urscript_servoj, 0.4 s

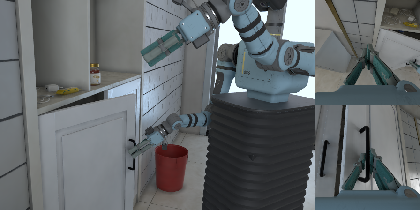R joints 5 1 87 -22 -44 30, 503 -279 649, 75 -27 -61, 35 94 1, 10. L joints 89 9 39 33 -84 148, 688 185 1110, 67 -44 -59, -55 -83 0, 0. Torso joints 230. Camera 1008 769 1148, -50 -84 -23, -87 50 4
servoj([0.0812, 0.0151, 1.5261, -0.3849, -0.7610, 0.5274]) # right
rq_move(234) # right
servoj([1.5515, 0.1514, 0.6844, 0.5765, -1.4638, 2.5810]) # left
rq_move(255) # left
set_torso([0.230])

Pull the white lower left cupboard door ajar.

servoj([0.0835, 0.0161, 1.5275, -0.3797, -0.7720, 0.5123]) # right
rq_move(198) # right
servoj([1.5519, 0.1514, 0.6828, 0.5763, -1.4628, 2.5804]) # left
